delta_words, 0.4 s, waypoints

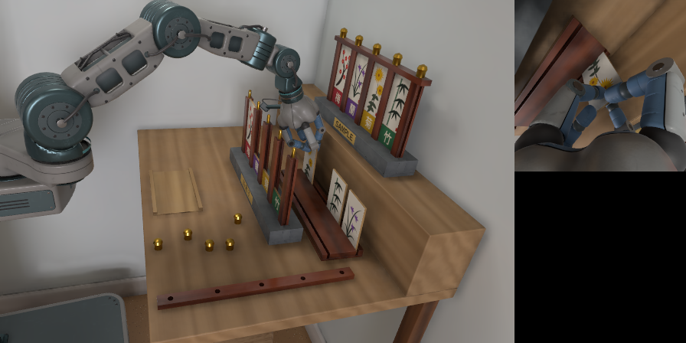R 185 481 975, 40 91 10, 88 -41 22, 0, tips 0 0 152, 21 0 125, 0 18 161, -21 0 125. Base. Camera 595, 5 50 86, 100 -9 0

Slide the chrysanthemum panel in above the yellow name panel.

R left 2 up 21 near 2 open 1t500503498i500500500m500494498r500500500 B500500500
